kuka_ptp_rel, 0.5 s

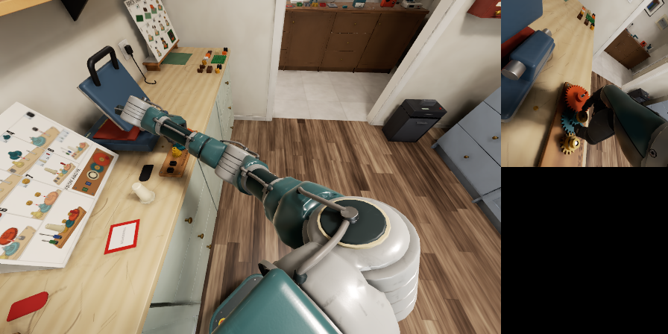R joints 57 11 -36 61 -1 -100 76, 705 -177 69, -1 0 -100, 51 -86 -1, 18, tips 16 24 124, 16 70 125, 7 44 67, -10 41 59, -22 41 53. Torso joints 680. Base. Camera 111 -51 573, 45 -40 -80, -66 -75 0

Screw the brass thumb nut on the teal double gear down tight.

PTP_REL {A1 -5.60, A2 13.07, A3 1.83, A4 12.19, A5 27.13, A6 23.01, A7 -47.25}
GRIP(16.7)
SET_thumb({thumb_x 0.0, thumb_y 1.2, thumb_z 0.0})
SET_index({index_x -0.2, index_y -1.2, index_z 0.5})
SET_middle({middle_x -0.7, middle_y -0.3, middle_z 5.4})
SET_ring({ring_x 0.3, ring_y -1.7, ring_z 6.0})
SET_little({little_x -0.3, little_y -1.4, little_z 3.2})
